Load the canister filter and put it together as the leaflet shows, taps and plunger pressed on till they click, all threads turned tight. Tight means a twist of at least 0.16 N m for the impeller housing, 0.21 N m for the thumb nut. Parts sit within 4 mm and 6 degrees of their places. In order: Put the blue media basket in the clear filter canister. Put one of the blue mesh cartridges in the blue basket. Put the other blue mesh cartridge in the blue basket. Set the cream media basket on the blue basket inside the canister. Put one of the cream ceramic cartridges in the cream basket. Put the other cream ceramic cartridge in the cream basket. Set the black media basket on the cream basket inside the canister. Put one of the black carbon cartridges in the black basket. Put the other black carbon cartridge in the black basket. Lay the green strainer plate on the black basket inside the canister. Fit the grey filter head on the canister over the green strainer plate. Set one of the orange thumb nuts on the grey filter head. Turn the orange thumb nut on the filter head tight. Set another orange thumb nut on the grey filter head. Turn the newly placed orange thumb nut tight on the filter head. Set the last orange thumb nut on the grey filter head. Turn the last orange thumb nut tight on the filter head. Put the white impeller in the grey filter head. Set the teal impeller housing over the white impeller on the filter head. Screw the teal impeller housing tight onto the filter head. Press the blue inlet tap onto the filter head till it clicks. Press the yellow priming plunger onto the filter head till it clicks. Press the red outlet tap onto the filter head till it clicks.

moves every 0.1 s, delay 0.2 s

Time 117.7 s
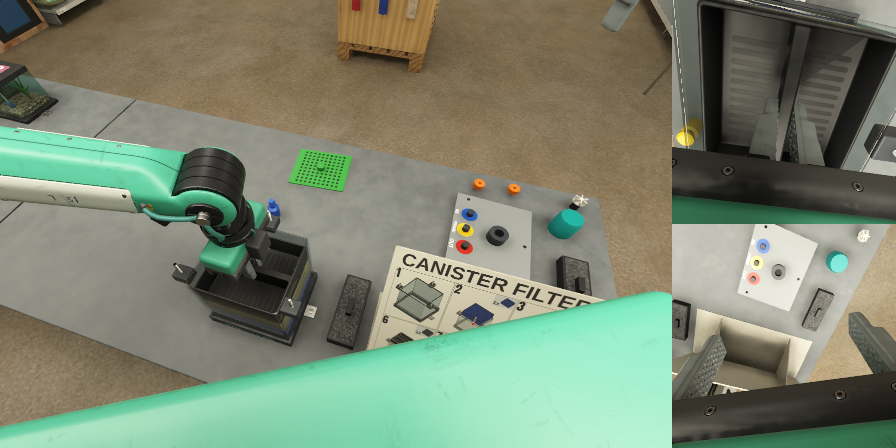C555 R595542356500600501598500518110e637496273 L463623314501600500531499595011e372546305

L499501498500500501517
hold
L499500499
hold
hold
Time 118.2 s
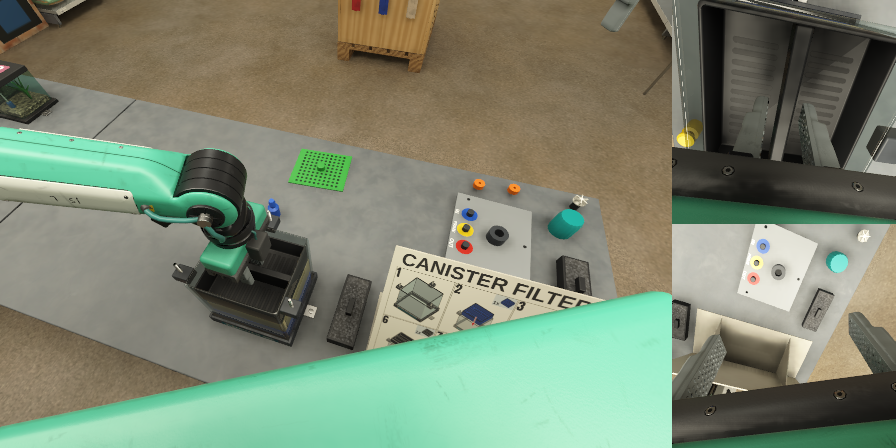C555 R595542356500600501598500518110e637496273 L463624314500600500531500595028e373546306

hold
R503512492500495500460 L500484499
R508527485500490500460 L499469499
R514540479500486500460 L496457499
R517546476500484500467 L491453500e490472486
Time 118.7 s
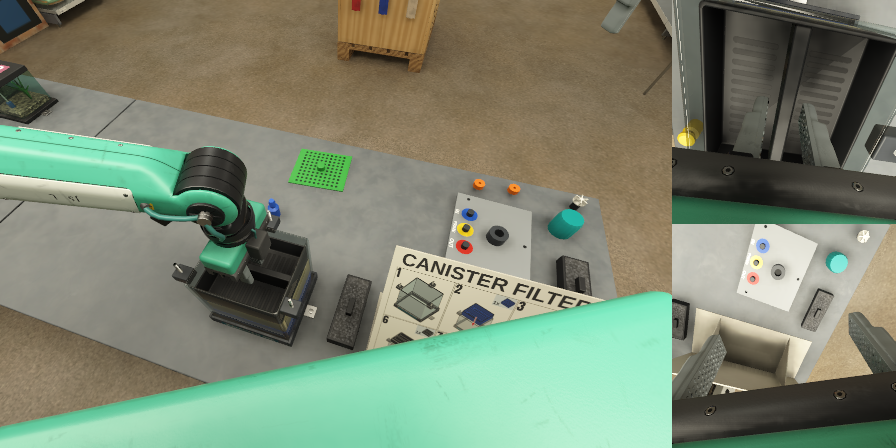C555 R595544355500600501598500521109e639498272 L463621314500600500531500595028e373544305

R516548475500483500500 L478457502
R514548477500483500500e519541483 L464463504
R513549476500483499500e508513474 L453470504
R514548474500483499500e502496470 L447474505
